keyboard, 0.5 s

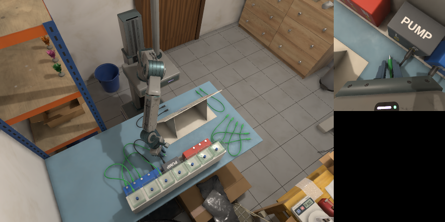R -2 1235 467, 37 92 -11, -29 0 -96, 17. Base. Camera 1266, 2 84 53, 100 -2 0

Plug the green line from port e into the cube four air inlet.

> f7 w2
